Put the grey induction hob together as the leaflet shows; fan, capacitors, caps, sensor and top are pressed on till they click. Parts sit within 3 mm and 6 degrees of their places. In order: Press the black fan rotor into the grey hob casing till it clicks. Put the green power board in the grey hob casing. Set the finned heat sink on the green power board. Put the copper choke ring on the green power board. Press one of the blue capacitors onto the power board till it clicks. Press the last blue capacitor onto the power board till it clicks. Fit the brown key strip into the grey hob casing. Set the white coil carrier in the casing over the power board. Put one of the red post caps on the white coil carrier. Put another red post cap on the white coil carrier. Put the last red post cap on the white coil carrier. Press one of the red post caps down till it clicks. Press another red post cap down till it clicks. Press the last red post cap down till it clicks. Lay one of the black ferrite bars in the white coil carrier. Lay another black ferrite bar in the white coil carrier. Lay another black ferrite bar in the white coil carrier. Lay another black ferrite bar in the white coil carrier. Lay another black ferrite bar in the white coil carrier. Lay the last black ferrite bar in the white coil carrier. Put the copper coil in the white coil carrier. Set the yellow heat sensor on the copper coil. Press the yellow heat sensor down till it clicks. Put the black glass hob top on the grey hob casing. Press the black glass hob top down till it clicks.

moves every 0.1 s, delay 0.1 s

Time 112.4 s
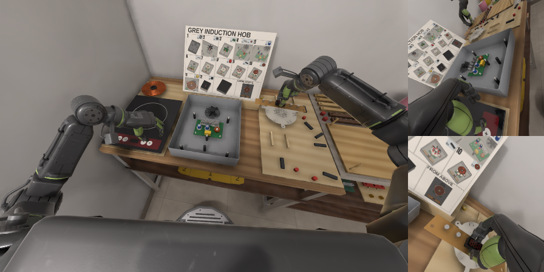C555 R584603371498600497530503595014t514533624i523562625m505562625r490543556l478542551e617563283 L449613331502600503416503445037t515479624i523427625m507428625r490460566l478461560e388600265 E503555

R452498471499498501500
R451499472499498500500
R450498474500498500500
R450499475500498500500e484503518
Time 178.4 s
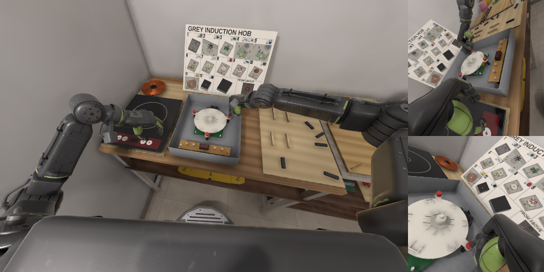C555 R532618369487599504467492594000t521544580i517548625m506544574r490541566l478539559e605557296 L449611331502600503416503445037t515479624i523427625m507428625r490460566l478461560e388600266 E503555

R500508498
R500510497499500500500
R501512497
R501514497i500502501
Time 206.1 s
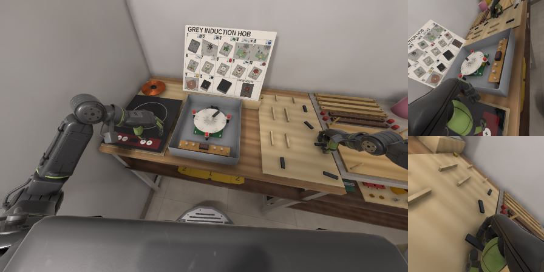C555 R635636335500600502516499599014t517526606i518567607m506543574r490540566l479539560e633554242 L449612331502600503416503445037t515479624i523427625m507428625r490460566l478461560e388600266 E503555

R499498499
hold
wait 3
Rt500505500i500495500
hold
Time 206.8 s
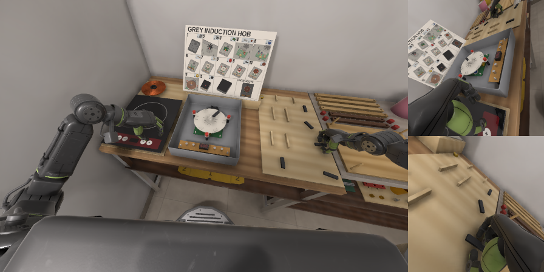C555 R635636335500600501516499599014t518526606i518567608m506543574r490540566l479539560e633554242 L449612331502600503416503445037t515479624i523427625m507428625r490460566l478461560e388600266 E503555

hold
Ri501495500
Rt500502500i501495500
hold
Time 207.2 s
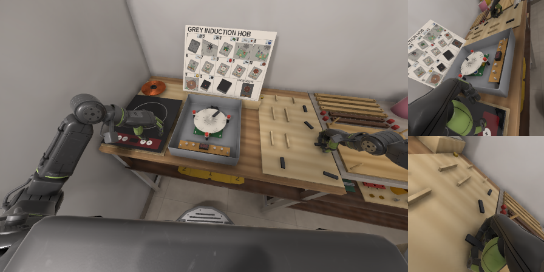C555 R635636335500600501516499599005t518531606i518560608m506543574r490540566l479539560e633554242 L449612331502600503416503445037t515479624i523427625m507428625r490460566l478461560e388600266 E503555

Rt500503500i500495500
Rt500500499i500499500
Rt500502498i500497498m500500499r500500499l500500499
Rt501504497i501496497m500500497r500500497l501500497
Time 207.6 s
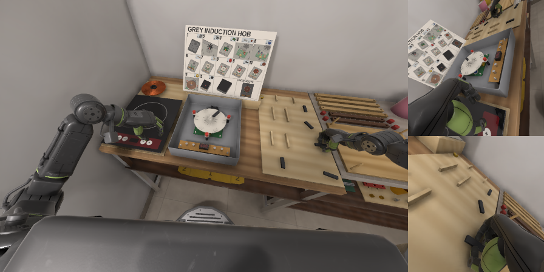C555 R635636335500600501516499599004t517532606i518558608m506543574r490540566l479539560e633554242 L449612331502600503416503445037t515479624i523427625m507428625r490460566l478461560e388600266 E503555

R500495499t501505498i501495497
R499484499t500506498i501494497m500500497r500500497
R496472500500500500500i501493497m500500497r500500497l501500497
R488461502m500500497
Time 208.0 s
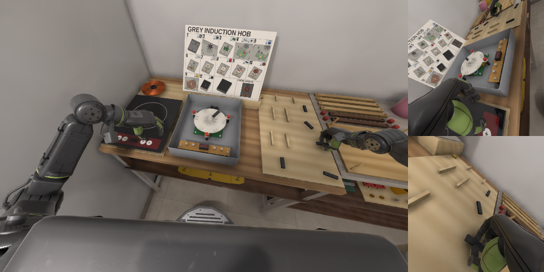C555 R635632335500600501516499599003t518533606i518558608m506543570r490540563l479539557e633553241 L449612331502600503416503445037t515479624i523427625m507428625r490460566l478461560e388600266 E503555

R478457505m500500497r500500497
R465463508m500500497r500500497l500500498
R456472510
R450482512m500500497r500501497l500501498
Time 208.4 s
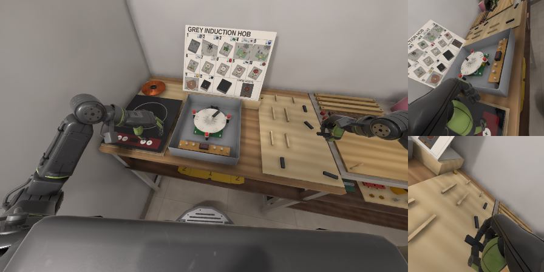C555 R621615338500600501516499599002t517533606i518558608m506544566r490540559l479539554e633551240 L449612331502600503416503445037t515479624i523427625m507428625r490460566l478461560e388600266 E503555

R447489512500501500500
R446494512
R447497512m500501498r499501499l500501499e495500534
R447498512e492499537
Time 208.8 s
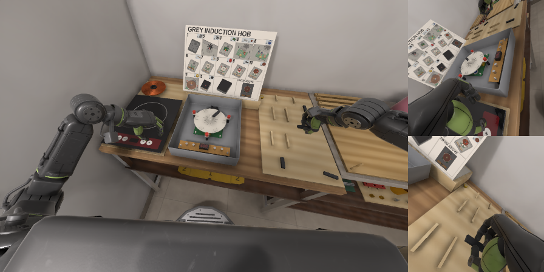C555 R599612343500600501517499599002t517533606i518558608m506544564r490541557l479540552e632552252 L449612331502600503416503445037t515479624i523427625m507428625r490460566l478461560e388600266 E503555

R447498512
R446499511r500502499l500501499
R446499511
R447498512500501501500
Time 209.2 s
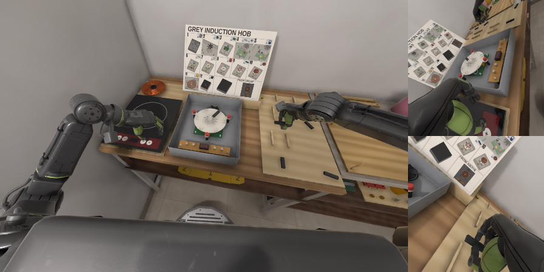C555 R576612349500600501517499599003t517533606i518558608m506545563r490542556l478542551e626553270 L449612331502600503416503445037t515479624i523427625m507428625r490460566l478461560e388600266 E503555

R447499512e475500544
R447499512
R447499511
R447499511
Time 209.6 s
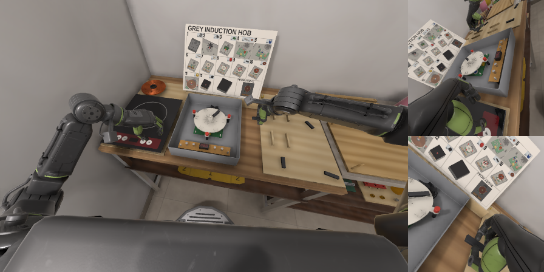C555 R556611354499600501518499598003t517533606i518558608m506545563r490543556l478542551e618552284 L449611331502600503416503445037t515479624i523427625m507428625r490460566l478461560e388600266 E503555

R448499511
R448498512e458503534
R448499512e454501532
R447500512501501500500e454501528
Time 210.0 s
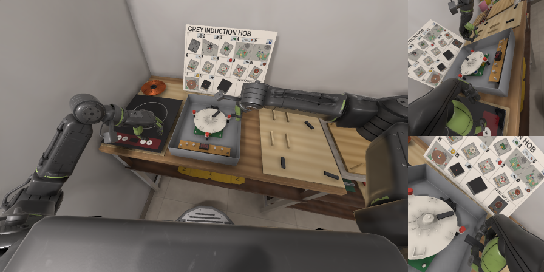C555 R534612359499600500518500598003t517533606i518558608m506545563r490543556l478542551e602556299 L449612331502600503416503445037t515479624i523427625m507428625r490460566l478461560e388601266 E503555

R448502511e450505525
R448502511e451506520
R450507511e450507516
R453513510e451509512
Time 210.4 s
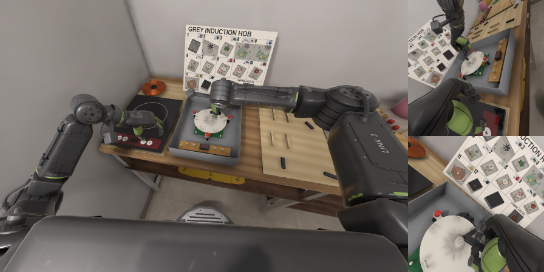C555 R511613364500600501519499598003t517533606i518558608m506545563r490543556l478542551e581557310 L449612331502600503416503445037t515479624i523427625m507428625r490460566l478461560e389600265 E503555

R460519508
R476523504
R491520501
R500511500
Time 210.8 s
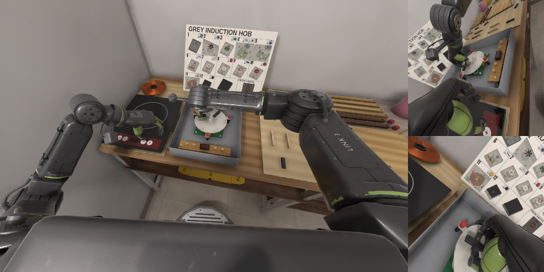C555 R496623368500600501519499598003t517533606i518558608m506545563r490543556l478542551e563563313 L450612331502600503417503445037t515479624i523427625m507428625r490460566l478461560e389600265 E503555

hold
hold
hold
hold
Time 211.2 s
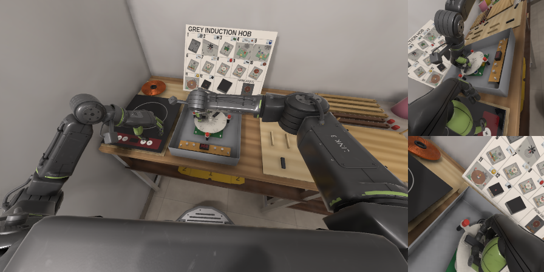C555 R496624368500600501519499598003t517533606i518558608m506545563r490543556l478542551e563563313 L449612331502600503416503445037t515479624i523427625m507428625r490460566l478461560e389600265 E503555

hold
R502499499
hold
hold
hold
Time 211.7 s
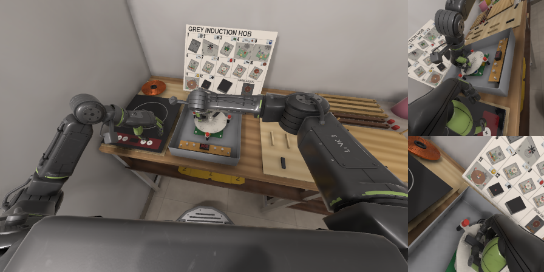C555 R497624368500600501519499598003t517533606i518558608m506545563r490543556l478542551e563563313 L449612331502600503416503445037t515479624i523427625m507428625r490460566l478461560e389600265 E503555

hold
R502499498502501500500
R502500498504501500500
R502501499505501500500
R501501499504501499500
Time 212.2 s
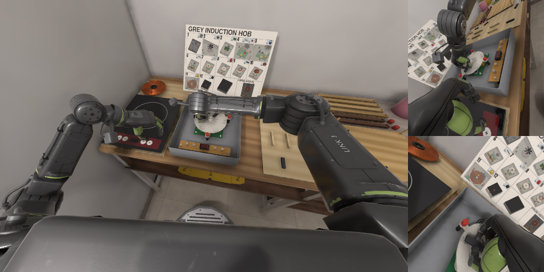C555 R497624368500600505520495598003t517533606i518558608m506545563r490543556l478542551e563564313 L449612331502600503416503445037t515479624i523427625m507428625r490460566l478461560e389600265 E503555

R501501499
R501502499501500500500
R501502499
R501502499
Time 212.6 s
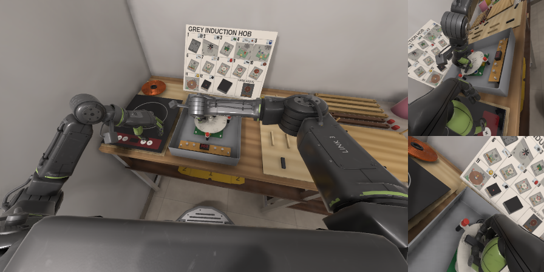C555 R497626368501600508521492598003t517533606i518558608m506545563r490543556l478542551e563565313 L449612331502600503416503445037t515479624i523427625m507428625r490460566l478461560e389600265 E503555

R501501499
R501501499
R501501499
R501502499
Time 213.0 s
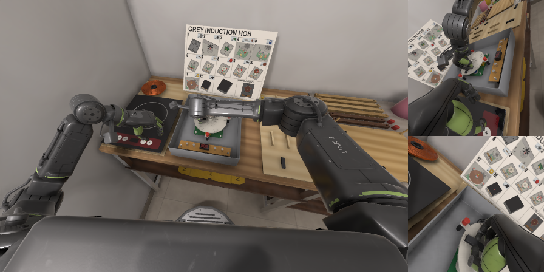C555 R497627368501600508521492598003t517533606i518558608m506545563r490543556l478542551e563565313 L449612331502600503416503445037t515479624i523427625m507428625r490460566l478461560e389600265 E503555

R501503498t500504498i502492495
R501499499
hold
hold
